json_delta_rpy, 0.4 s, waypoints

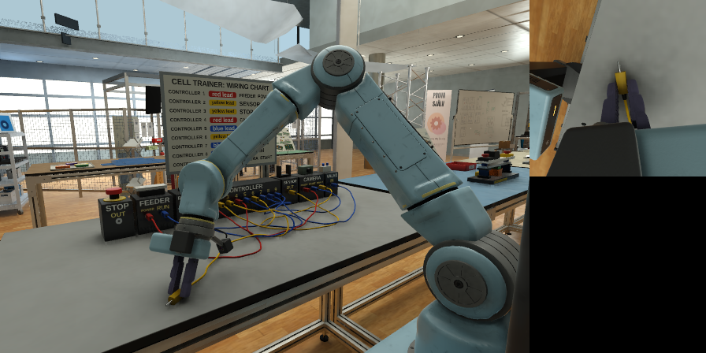R 361 357 18, -26 38 -89, 82 57 0, 13. Base. Camera -112 507 293, 81 -56 -17, -57 -82 -1

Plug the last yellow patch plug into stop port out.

{"arm": {"position": {"x": 35.2, "y": 3.5, "z": 53.9}, "rotation": {"roll": 0.0, "pitch": 0.1, "yaw": -24.6}, "grip": 0.00}}
